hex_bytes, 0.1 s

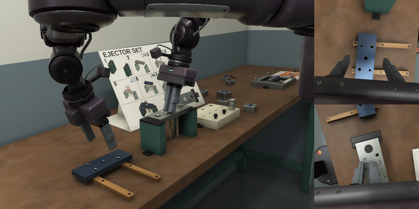R 27 258 819, -23 95 -19, -64 -1 77, 10. L -151 288 675, 22 94 25, 74 0 -67, 75. Base. Camera 375, -1 29 96, 100 4 0

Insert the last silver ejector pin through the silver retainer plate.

800800800800800800C77800800800800800800519800800800
